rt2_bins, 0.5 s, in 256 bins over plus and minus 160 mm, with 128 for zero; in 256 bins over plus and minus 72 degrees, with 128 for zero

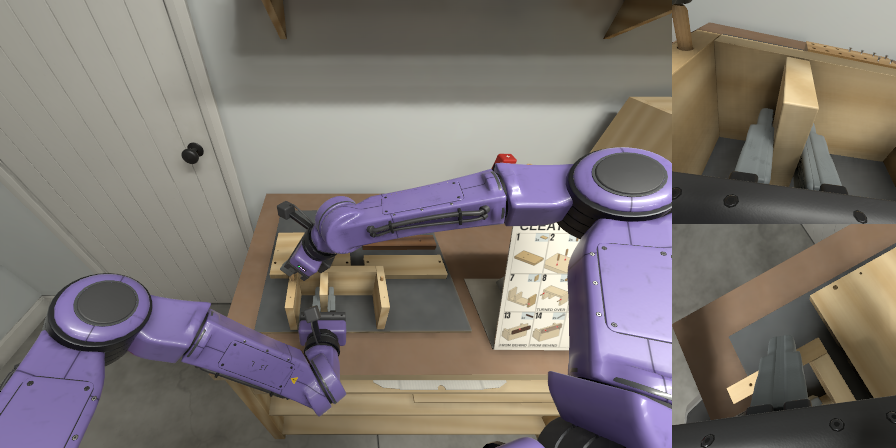R 504 -19 150, 34 48 -81, 82 -58 0, 0. L 478 -91 55, 94 -26 -21, -26 -96 0, 22. Base. Head -15 43. Camera 129 -22 617, 71 -19 -68, -27 -96 0

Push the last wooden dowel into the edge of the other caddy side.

0 128 128 114 128 128 128 254 128 128 128 128 128 128 255 128 128 128 128 128
